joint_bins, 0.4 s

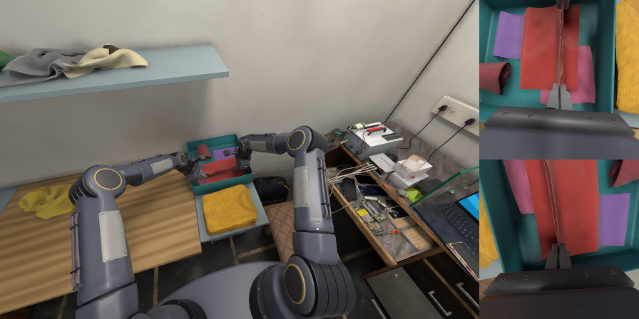R joints 12 64 16 67 -36 41 106, 652 -186 837, 23 16 -96, 97 0 23, 3. L joints 2 72 19 64 -21 34 -77, 646 1 836, 20 -44 -87, -97 0 -23, 2. Torso joints 558. Base. Camera 51 -23 1571, 65 -19 -73, -28 -96 0

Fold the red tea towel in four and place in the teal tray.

127 126 125 134 127 125 132 47 128 126 127 134 127 123 129 52 128 128 128 128
